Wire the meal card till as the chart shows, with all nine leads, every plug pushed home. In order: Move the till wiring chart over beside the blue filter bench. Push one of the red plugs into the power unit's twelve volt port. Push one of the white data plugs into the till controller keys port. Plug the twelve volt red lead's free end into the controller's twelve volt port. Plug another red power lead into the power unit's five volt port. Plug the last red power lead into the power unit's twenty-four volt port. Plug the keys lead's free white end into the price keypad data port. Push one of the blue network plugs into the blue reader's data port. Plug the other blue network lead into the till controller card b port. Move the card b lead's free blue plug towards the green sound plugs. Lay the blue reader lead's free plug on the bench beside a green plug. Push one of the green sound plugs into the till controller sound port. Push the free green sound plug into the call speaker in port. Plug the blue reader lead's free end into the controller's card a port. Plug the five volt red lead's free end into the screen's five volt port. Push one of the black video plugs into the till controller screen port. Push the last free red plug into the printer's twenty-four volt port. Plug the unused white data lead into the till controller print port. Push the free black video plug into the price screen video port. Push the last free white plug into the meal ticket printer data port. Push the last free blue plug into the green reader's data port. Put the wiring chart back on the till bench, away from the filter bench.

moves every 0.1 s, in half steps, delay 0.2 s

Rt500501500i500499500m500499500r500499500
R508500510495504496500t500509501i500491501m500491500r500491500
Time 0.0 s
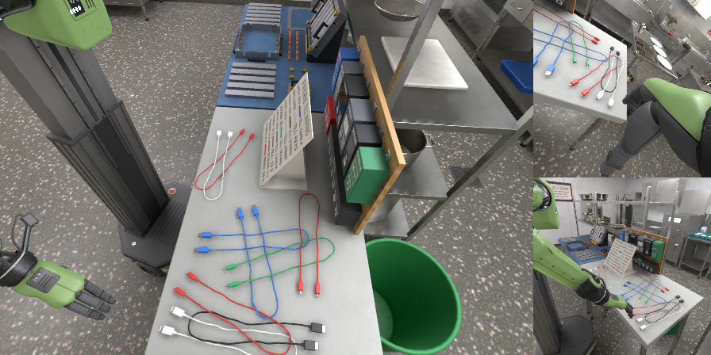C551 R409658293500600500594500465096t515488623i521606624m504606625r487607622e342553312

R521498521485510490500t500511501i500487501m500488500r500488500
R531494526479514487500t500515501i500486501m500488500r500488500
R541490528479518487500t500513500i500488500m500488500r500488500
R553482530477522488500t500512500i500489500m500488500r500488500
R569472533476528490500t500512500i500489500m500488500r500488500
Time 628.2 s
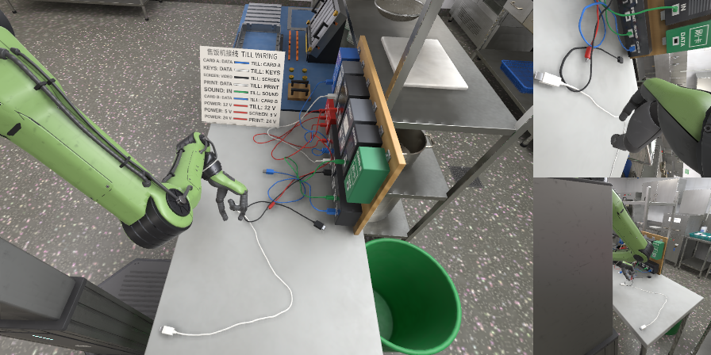C551 R485669349499576435599509509015t515526624i515568626m507543574r490540566e461600310

B510500492
B522500484
B533499476
B543499469
B551498463
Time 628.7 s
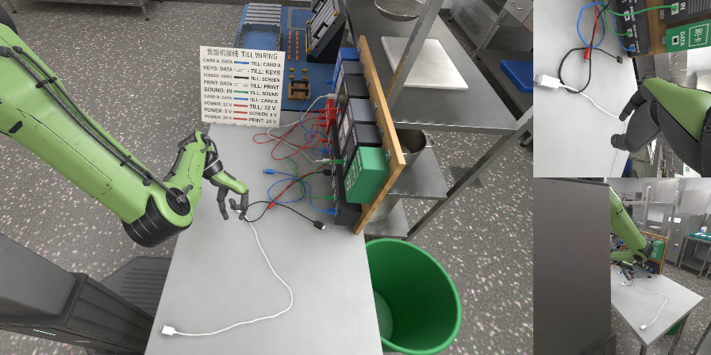C551 R486669351497576435599509506015t515526624i515568626m507543574r490540566e461600315

B558498458
R500500498 B563497455
B565497454
B565497454
B563497456
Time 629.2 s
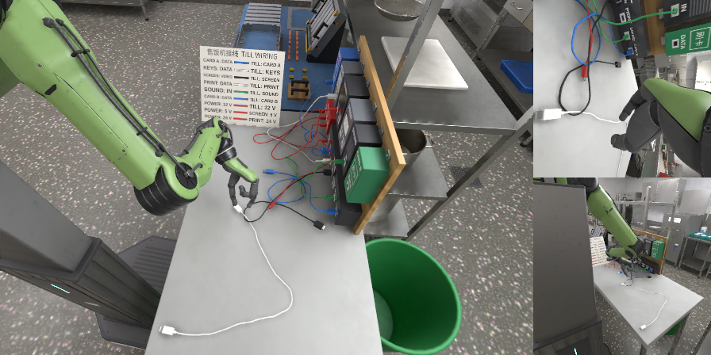C551 R492669362488576436599509492015t515526624i515568626m507543574r490540566e462599328

B560498458
B554498462
B546498466
B536499473
B526499483
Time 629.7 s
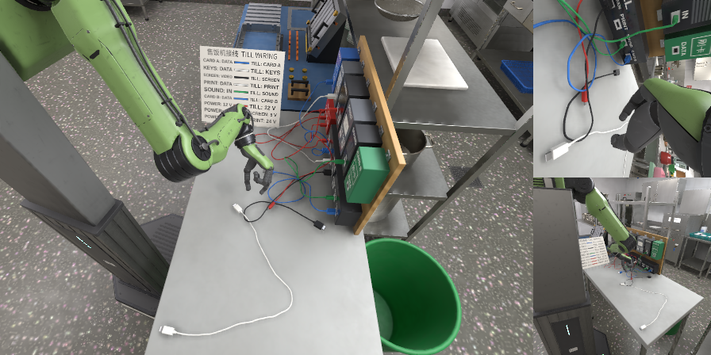C551 R502669375477576439596509474015t515526624i515568626m507543574r490540566e467599347

R498500498 B515499490
hold
hold
hold
hold
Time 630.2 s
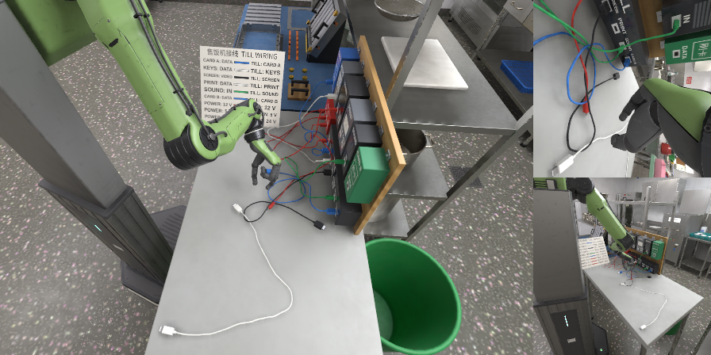C551 R505669379474576440595509470015t515526624i515568626m507543574r490540566e468600352

hold
hold
hold
hold
R508514503500512496500 B500500500
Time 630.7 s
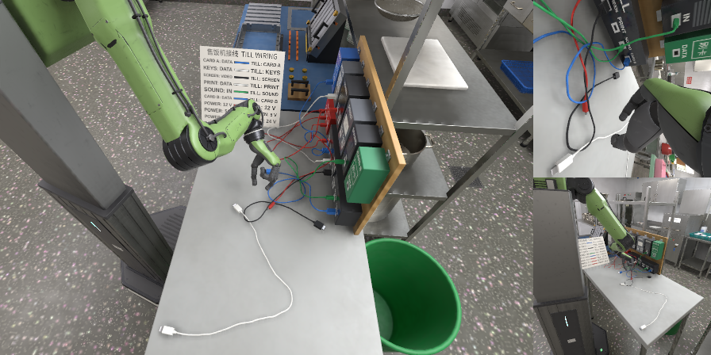C551 R505669378474576440595509470015t515526624i515568626m507543574r490540566e468600351

R521528507499524492500
R528538504499532488500
R532542500497538486500
R534540496495538486500
R534536494497534486500
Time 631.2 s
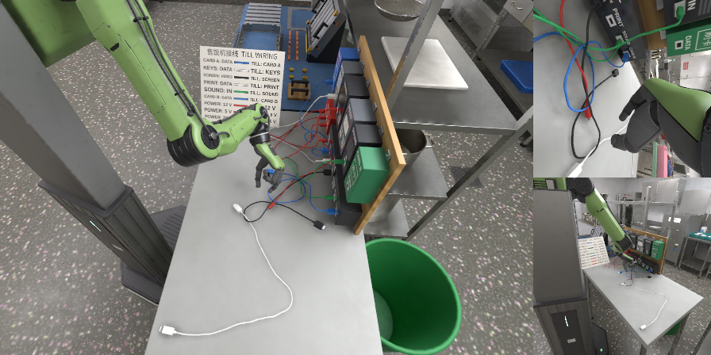C551 R509676379468577446588503452015t515526624i515568626m507543574r490540566e469605362

R526538494499526490500
R516540495502516496500
R506526498502508498500
hold
hold
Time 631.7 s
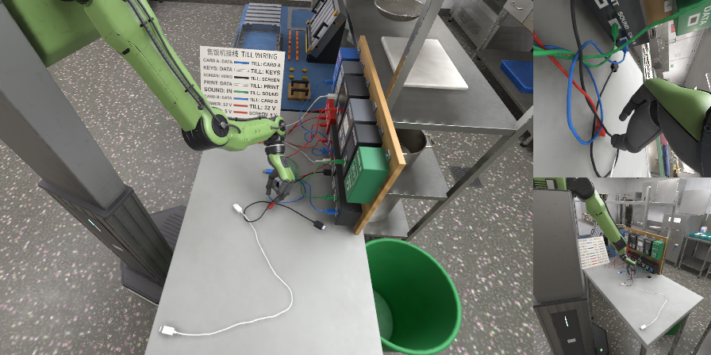C551 R516687378461579454573496431015t515526624i515568626m507543574r490540566e472608374

hold
hold
R483506493500496502500
R467512486500494504500
R457512483
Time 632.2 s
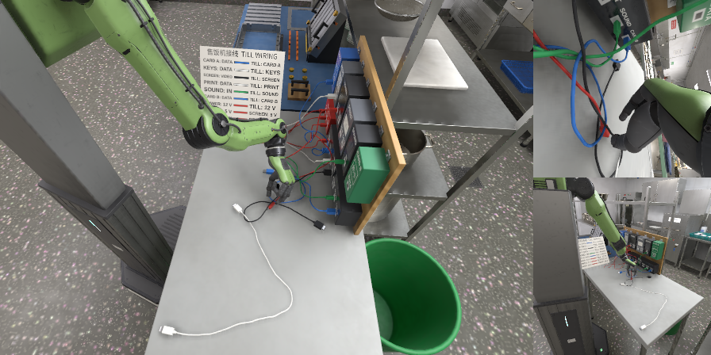C551 R515687378461580454573496431015t515526624i515568626m507543574r490540566e471608373

R455508485
R461510489502500500500
R471516490504500500500
R483522493
R494522494502502500500
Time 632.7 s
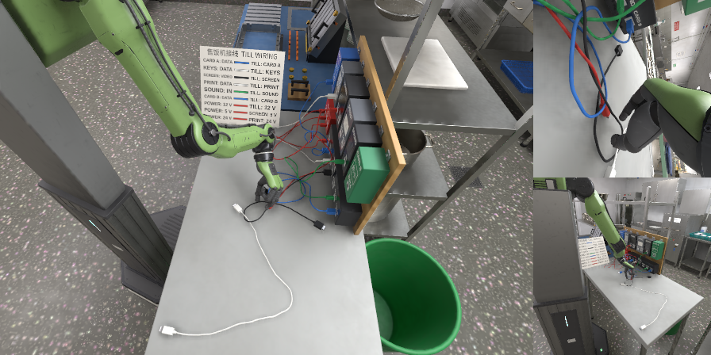C551 R505690374461580454574498433015t515526624i515568626m507543574r490540566e465609366

R510516495
R523510492
R534506496
R536502501
R533500510
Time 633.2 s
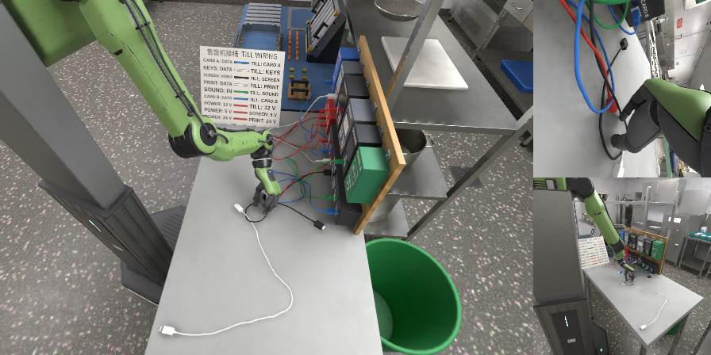C551 R506695372461580455574499432015t515526624i515568626m507543574r490540566e466609370

R525500516502500502500
R520500521
R515500517504500500500
R509500509i499500499
hold
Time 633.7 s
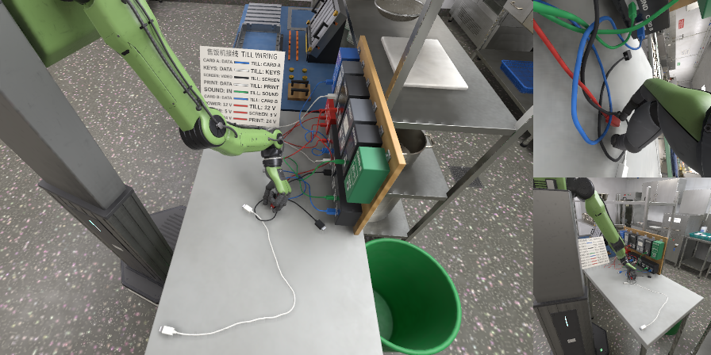C551 R514695376460581457574500432015t515526624i515568626m507543574r490540566e470609376

hold
hold
hold
hold
hold
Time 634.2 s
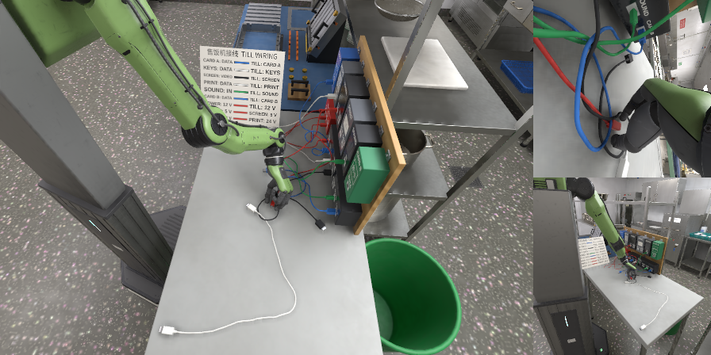C551 R514695376460581457574500432015t515526624i515568625m507544574r490540566e471609376

Ri500500501
hold
hold
hold
R505500508504494500500
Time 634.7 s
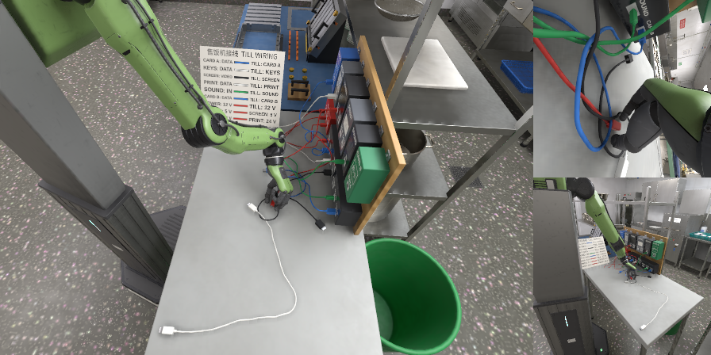C551 R514695376460581457574500432015t515526624i515568626m507543574r490540566e471609376

R509500513508488501500
R507500516
R505502516504498500500
R503504512
R501504510502500500500i501499499
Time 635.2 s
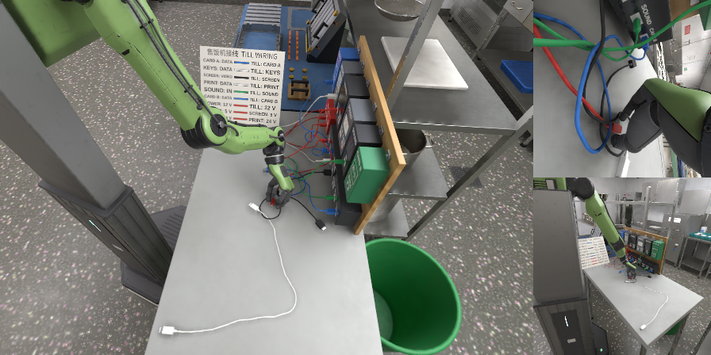C551 R516695379462582458577503437015t515526624i515568626m507543574r490540566e471609375

hold
hold
hold
hold
hold
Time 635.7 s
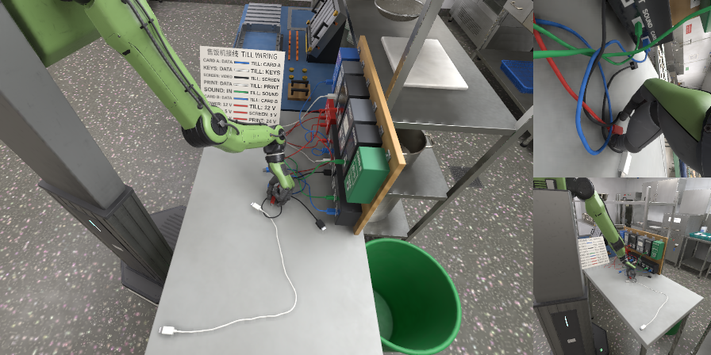C551 R516695380462583459577503436015t515526624i515568625m507544574r490540566e471609376

R498502506504494502500i501498500
R497500508506488502500
R495502510508486501500
R497502510508486501500
R499504510506488502500
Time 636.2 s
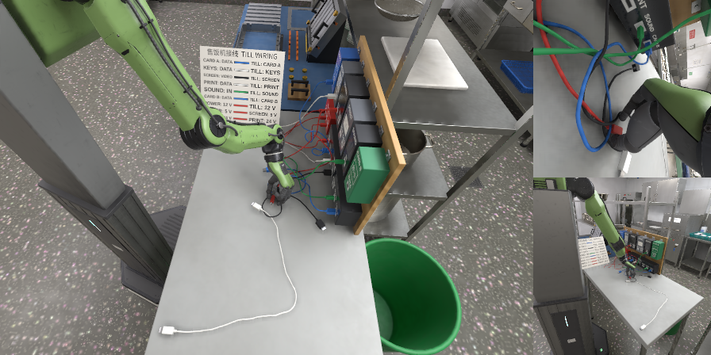C551 R516695382465584459581506442015t515526624i515568625m507544574r490540566e470609373

R498508506504492502500
hold
Ri501499501
hold
hold
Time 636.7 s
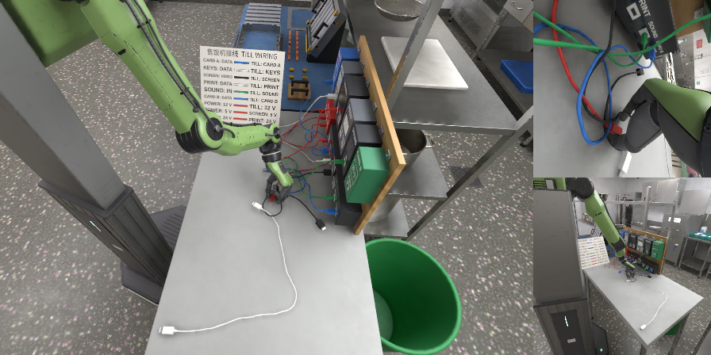C551 R516695382467585459584508447015t515526624i515567626m507543574r490540566e469608371

hold
R498510506498506502500
R497510510496512504500
R495512510494516502500i502500500
R495512510496514502500t500504500i501492499
hold
Rt500504500i501491499
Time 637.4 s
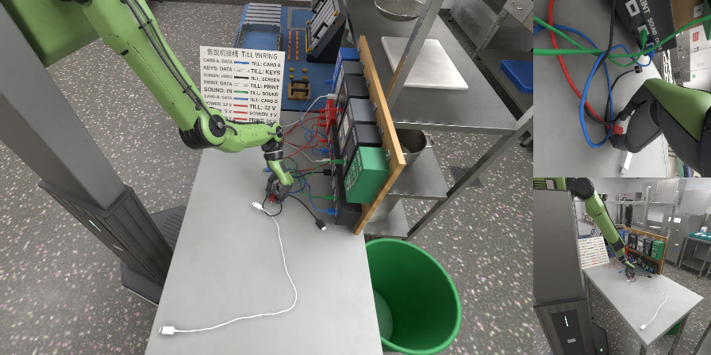C551 R516695383462583459579506439016t515526624i514570626m507544574r490540566e470609377

Rt500504500i501491499
Rt500504500
Rt500504500i501491499
Rt500504500i501491499
Rt500504500i501490499
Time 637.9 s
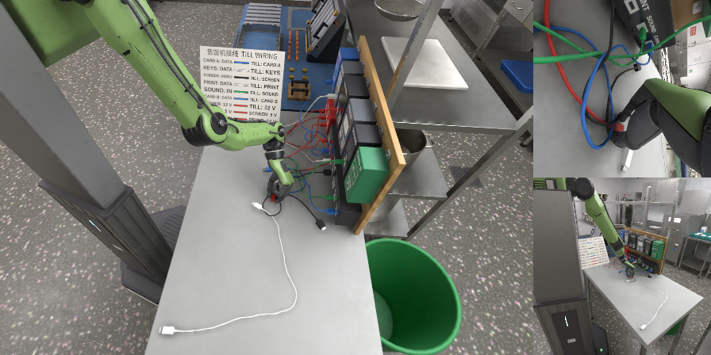C551 R516695384462583460578506438008t515532624i515566626m507543574r490540566e471609377

Rt500499500i501490499
Rt500502499i501492498
Rt501507498i502487496m500500499r500500499
Rt501512497i503484495m500500497r500500497
R492512503t501513497i503483495
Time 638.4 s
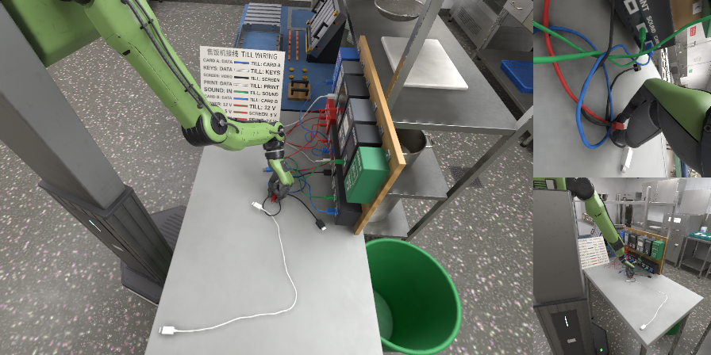C551 R516695384462583459578506438005t515533624i515563627m507543574r490540566e471609377

R486510495500502502500m500500497r500500497
R479510486498502502500m500500497r500500497
R476510478498500502500t501512496m500500497
R476510476498500502500m500500497r500500497
R480510477498500502500
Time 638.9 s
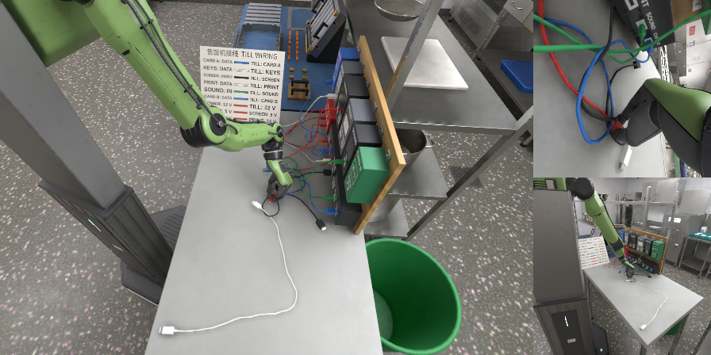C551 R514695382461583459578505438001t515535625i516558626m507544570r490540562e469610375

R487510485m500500497r500501497
R491510489
Rm500500497r500501498
R494510494
Rm500501498r500501498
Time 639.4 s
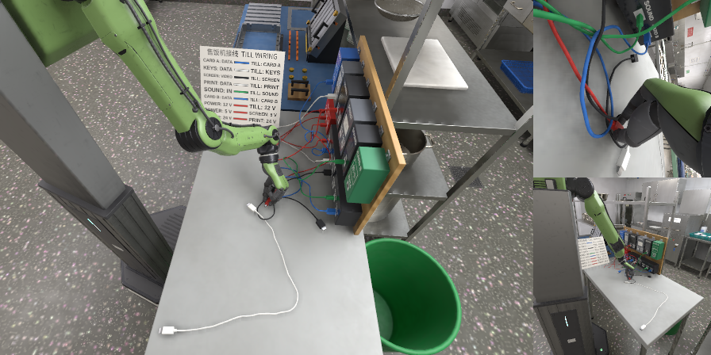C551 R511695379462582457579505438001t514534625i516557626m507544566r490541558e468609372

hold
hold
hold
hold
R502500500500500500500
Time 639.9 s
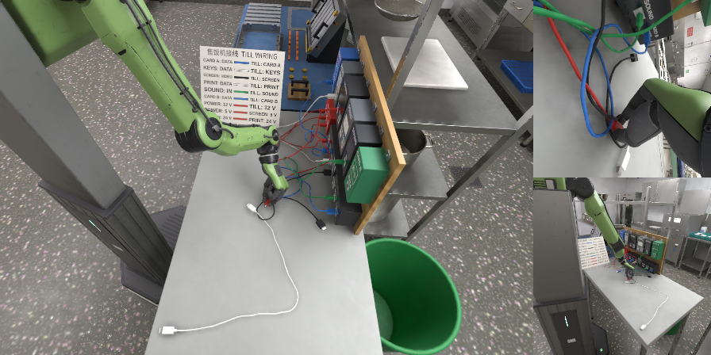C551 R511695379462582457578505438002t514534625i516557626m507545564r490542556e468609372

hold
hold
R498502500
hold
R500500500
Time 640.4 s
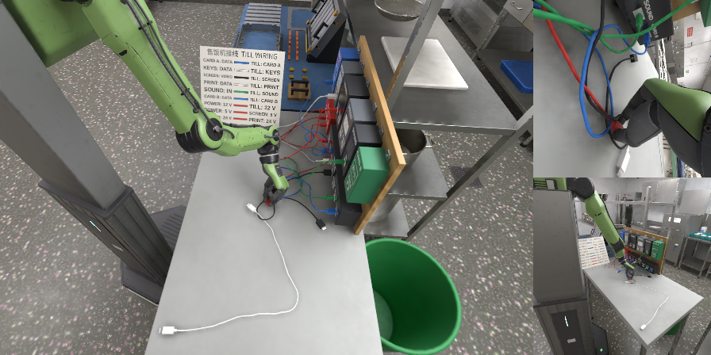C551 R511695379462582457578504438002t515534625i516558626m507545564r490542556e468609372

hold
hold
hold
R496504498m500500499r500501500
R494510496500500502500t501509497i501492497m500499502r500500502
R492510497t501500499i500501499m500499505r500499505
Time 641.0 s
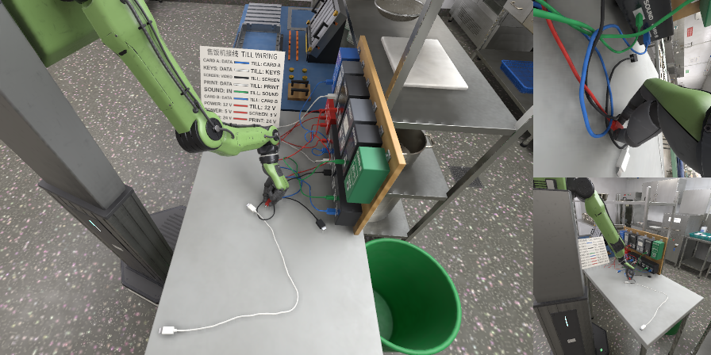C551 R511695379462582457578504438002t515535624i516558626m507545564r490542556e468609372

R494510498498502502500t500495500i499507500m499500507r500500507
R498510500494512502500t500494500i499507500m499500505r500498508
R502510506490520505500t500494500i499508500r500499505
R503510508490522505500t501495500i499508500m500500502r500499503
R505510508492520503500t502496500i499508501m500500502
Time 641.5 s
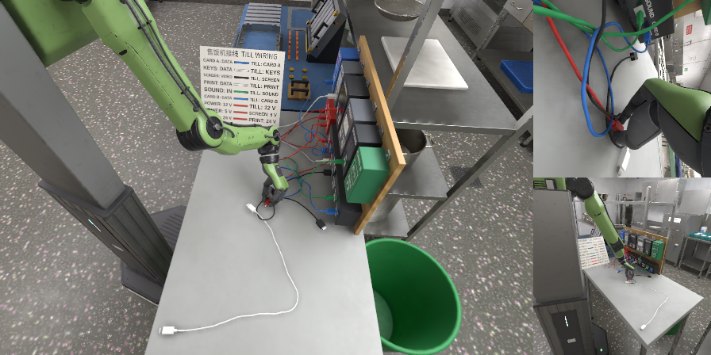C551 R511695379458580457575503433007t514531624i516560625m506544570r490541564e470610378

R502510506496512502500i499507502m500500502
Rt503503500i500502501m500499502
R500508500t503508499i501496499m500499500r500500498
Rt503512498i502491498m500500497r500500497
Rm500500497
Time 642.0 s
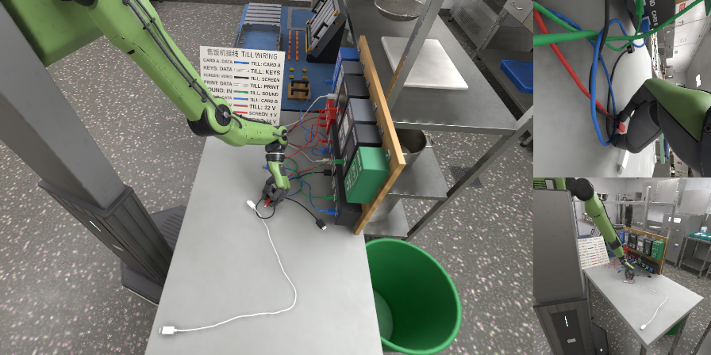C551 R511696380451577458566501425011t513528624i515565625m506544573r490541566e472610386

Rt503508498m500500497r500500497
Rt502502500i501497499m500500497r500500497
Rt502497501i500501500m500500497
R498506504r500501498
R500506504t502496501i500501501m500500501r500501500
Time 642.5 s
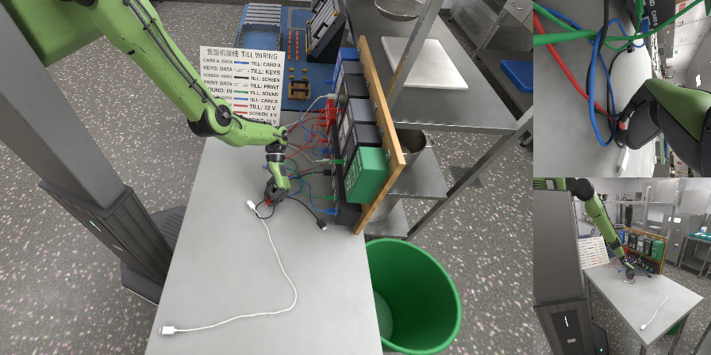C551 R511696380451577458566501425002t513536623i515563624m506544569r490541561e472610385

R502504504m500500502r500500502
R504504506m500500503
Rr500499502
Rm500500502r500500502
Rm500500502r500500502
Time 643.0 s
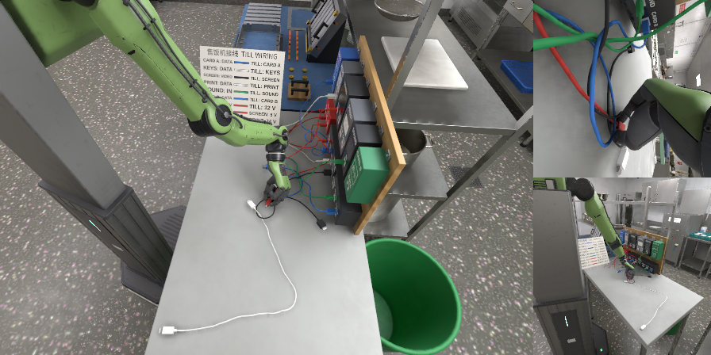C551 R512696381451577458566501425005t513533623i515564625m506543569r490541562e473610386

hold
Rt502501501i501499500
Rt502505499i501494498m500500499r500500499
R500504502t503509497i502490497m500500497r500500497
Rt502508498i501492498
Rt502503500i500497500m500500497r500500497
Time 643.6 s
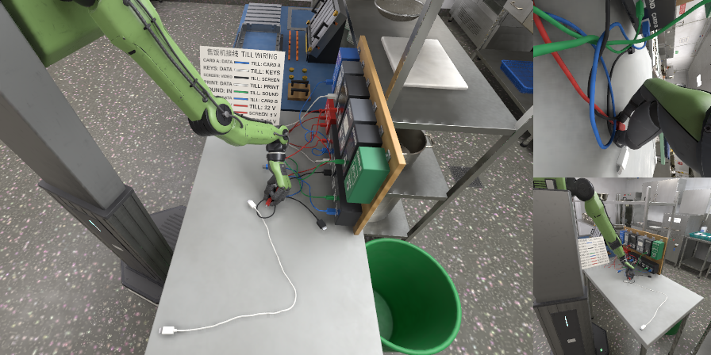C551 R512696381451577458566501425002t513535623i516562624m507543571r490541563e473610386

Rt502507498i501492498m500500497r500500497
Rt503511496i502488496m500500497
Rt503512496i502487496m500500497r500501497
Rm500500497
Rm500501498r500501498
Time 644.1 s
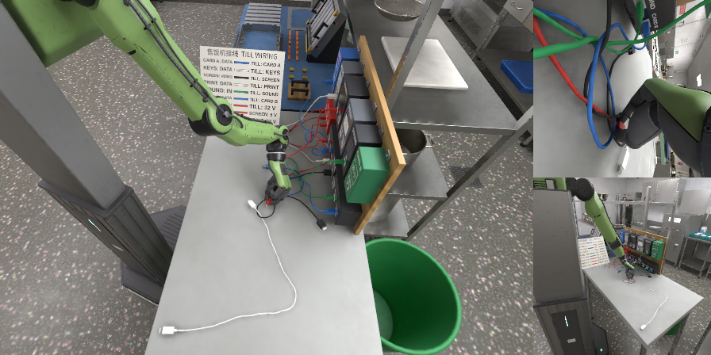C551 R512696381451577458566501425001t514537623i516561624m507543566r490541559e473610386

Rm500501498r500501499
Rm500501499r500501499
hold
R498502500t503514495i503485494
R498496500t504519493i504481492
R498490500498500500500i504480492
R500478500496498498500t502513496i501487496
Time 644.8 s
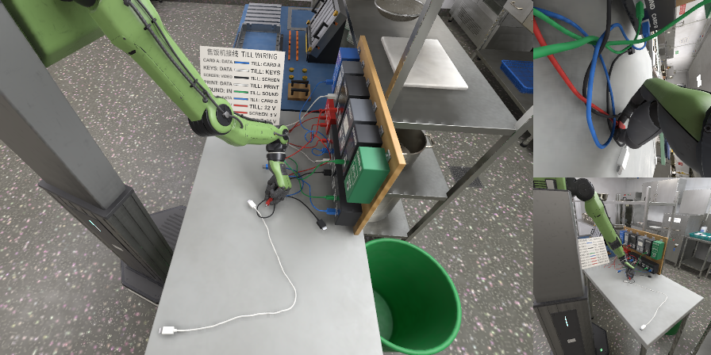C551 R512695381451577458566501425000t514537623i517560624m507545563r490543556e472610386

R500468500496498498500t501506498i498493498m500501499
R498460500494498498500i499492497
R498458502494498498500t502507498i501491497
R500474500
R500492500t501508498
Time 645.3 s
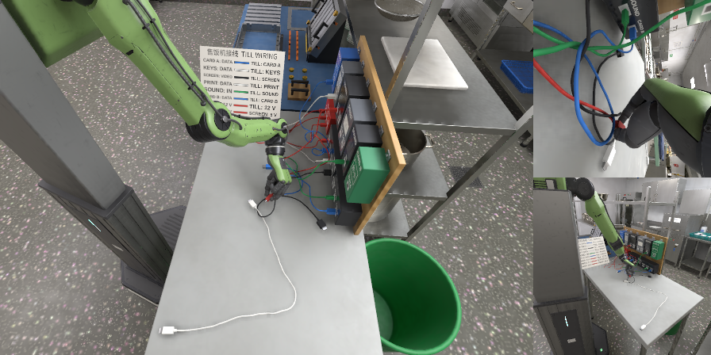C551 R512688381453576454568497427001t515537623i516561625m507546562r490543556e472609381

hold
R500500500500500500500
R498496500500498500500
R496476496500490498500
R491454491500482496500
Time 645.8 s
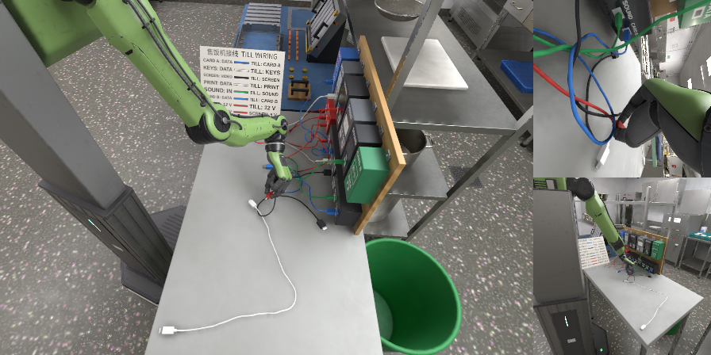C551 R512685381454575453568496427002t515537623i516561625m507546562r490543556e472609379

R491444487500478496500
R495446488502478496500t501510497i501489497
R499450492502478496500t501513496i502486496
R504454494502478496500t502515494i503484494
R506456496502478496500t501517494i503482493
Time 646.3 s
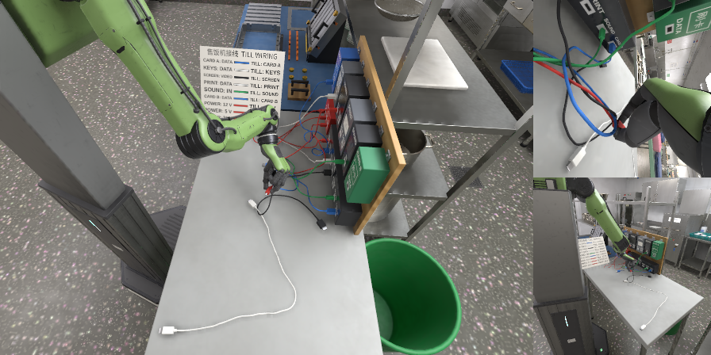C551 R511672378468578446581493442001t515537623i515561625m507546562r490543556e471604361

R508456497502478496500t502519492i504479491
R510456499502478496500t502519492
R512456503500478498500i503479491
R513460507500476498500
R511466509502478498500
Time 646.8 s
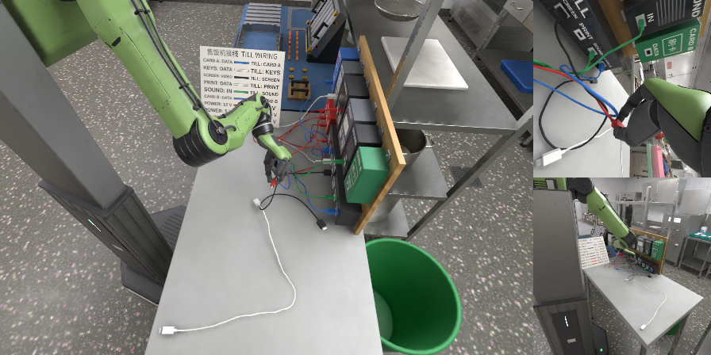C551 R514661377482579442591491459000t516539623i520560625m507546562r490543556e474597353

R506480506
hold
R500498500500500500500
hold
hold
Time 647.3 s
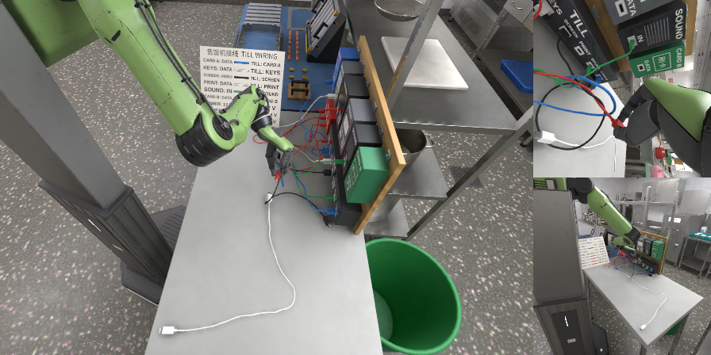C551 R516655379490580440595490470000t516539623i518561625m507546562r490543556e477591348

R498500500
hold
hold
hold
hold
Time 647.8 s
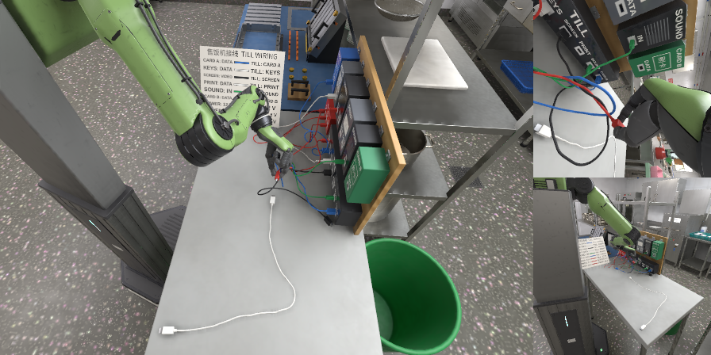C551 R516655379490580440595490470000t516539623i518561625m507546562r490543556e477591348

hold
hold
Rt503519492
hold
hold
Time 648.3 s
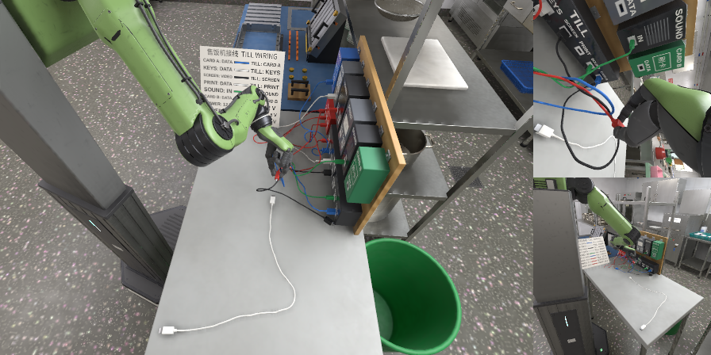C551 R516655379490580441595490470000t516539623i518561625m507546562r490543556e477591348

R507488510502490500500
R516474523504478500500
R518468531504472502500
R516470533504470502500
R517474535504470502500
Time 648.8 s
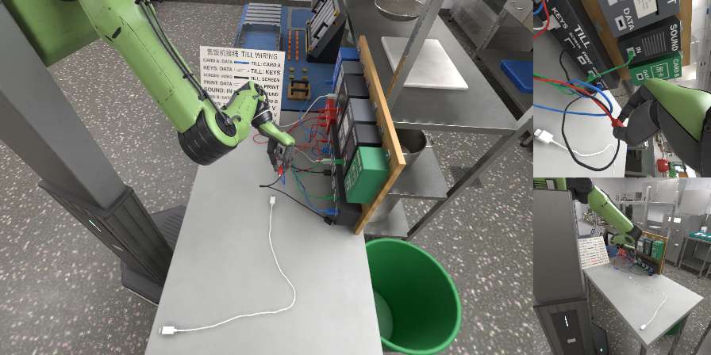C551 R519652382496581441598490480000t517538623i518560625m507546562r490543556e479589348

R515476535504470502500
R515478535504470502500
R513480537504470502500
R513482537502470502500
R513484537502470502500
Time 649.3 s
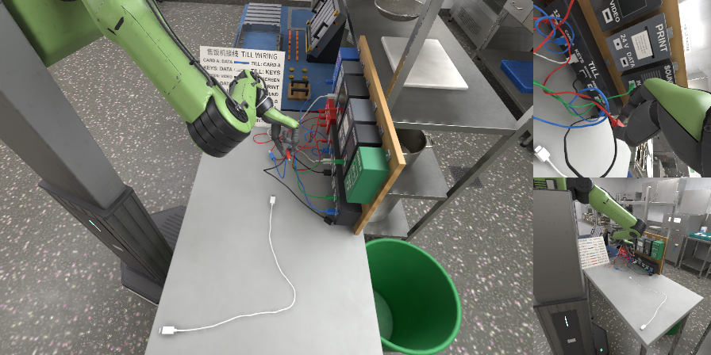C551 R524644392513583445599492511000t517538623i518560625m507546562r490543556e486580346

R513486537502470502500
R515488535502470502500
R515490535502470502500
R515492535500470502500
R516492533500470502500
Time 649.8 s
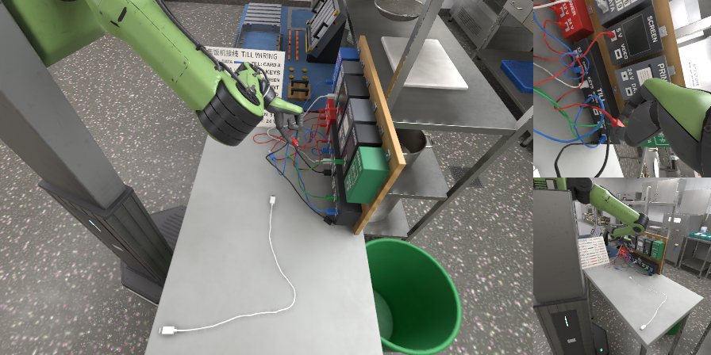C551 R529641402526584452592494539000t517538623i518560625m507546562r490543556e492572347

R518494533500470500500
R520496531500470500500
R520498529498470500500
R522498528498468500500
R524500528498468500500
